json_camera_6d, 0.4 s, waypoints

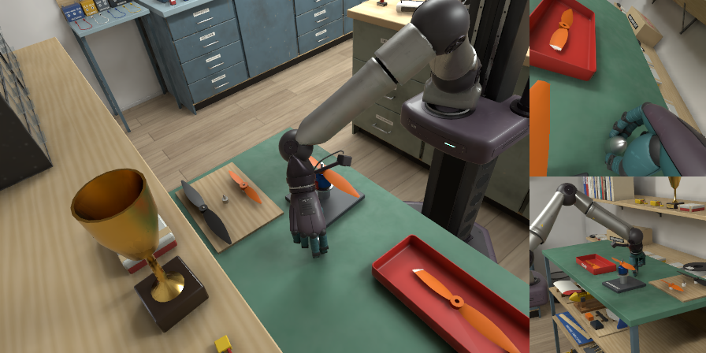R 123 158 845, 16 73 67, 7 67 -74, 20, tips 15 30 124, 24 64 125, 6 65 125, -10 40 63, -21 39 57. Camera 711, -15 -73 -67
{"arm": {"position": [0.123, 0.158, 0.845], "rotation": [0.985, -0.161, -0.056, 0.067, 0.666, -0.743], "gripper": 0.020, "thumb": [0.015, 0.030, 0.124], "index": [0.024, 0.064, 0.125], "middle": [0.006, 0.065, 0.125], "ring": [-0.010, 0.040, 0.063], "little": [-0.021, 0.039, 0.057]}}

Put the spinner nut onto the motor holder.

{"arm": {"position": [0.117, 0.133, 0.820], "rotation": [0.979, -0.202, -0.011, 0.127, 0.656, -0.744], "gripper": 0.004, "thumb": [0.017, 0.046, 0.120], "index": [0.023, 0.056, 0.123], "middle": [0.006, 0.056, 0.122], "ring": [-0.010, 0.040, 0.058], "little": [-0.021, 0.040, 0.053]}}
